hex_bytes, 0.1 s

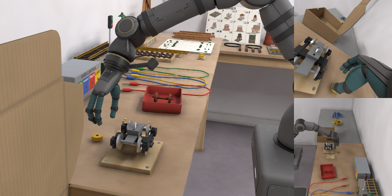R -84 331 777, 1 100 0, -59 0 -81, 38, tips 13 14 105, 17 65 105, 4 65 105. Base. Camera 404, 2 34 94, 100 -5 0

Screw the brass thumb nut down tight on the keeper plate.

7B07E385B8128176ED86E800800800800800800800800800800800800
